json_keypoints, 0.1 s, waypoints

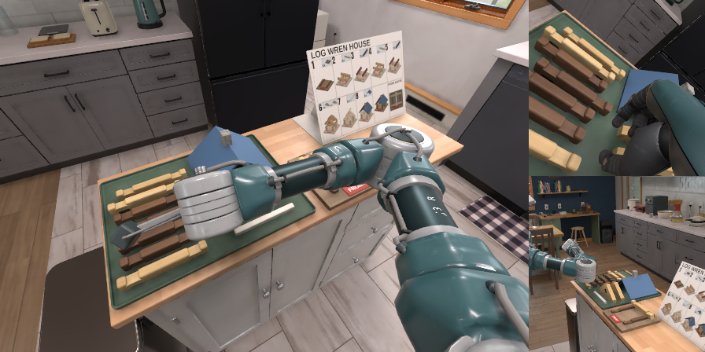R 439 21 1031, 11 3 -99, 98 19 11, 18, tips 15 24 124, 15 70 125, 7 44 74, -10 41 66, -21 39 59. Base. Head -18 46. Camera 130 -28 1448, 65 -21 -73, -31 -95 0
{"arm": {"points": [425.6, 17.9, 1150.3, 420.3, 17.4, 1028.9, 457.3, 24.5, 1033.2], "thumb": [15.1, 23.9, 124.0], "index": [15.4, 69.8, 125.3], "middle": [6.6, 43.6, 74.3], "ring": [-9.8, 40.6, 66.1], "little": [-21.1, 39.4, 59.1]}, "base": [0.0, 0.0, 0.000], "head": [-0.314, 0.809]}

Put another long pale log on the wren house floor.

{"arm": {"points": [391.5, 94.9, 1123.4, 387.4, 94.3, 1002.1, 423.7, 101.2, 1006.5], "thumb": [15.2, 23.6, 124.1], "index": [15.4, 69.7, 125.3], "middle": [6.6, 44.0, 73.5], "ring": [-9.9, 40.6, 65.4], "little": [-20.8, 39.5, 59.2]}, "base": [-0.2, 0.4, 0.001], "head": [-0.328, 0.808]}
